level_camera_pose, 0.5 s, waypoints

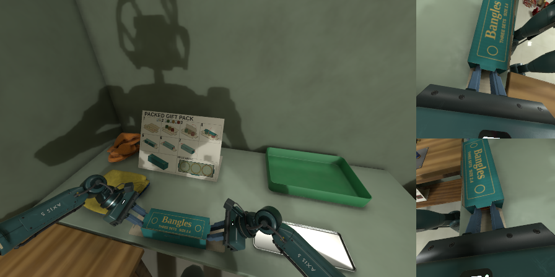R 10 565 256, -75 64 12, 17 0 99, 20. L -229 563 298, 65 75 -12, -17 -1 -99, 20. Base. Head -5 34. Camera 597, 0 57 82, 100 0 0
R502641314425564512517500599020 L443641324565575488483499401020 B500500500 E500500

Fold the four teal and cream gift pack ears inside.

R508640313432572511517501599044 L437640325557581489483499402044
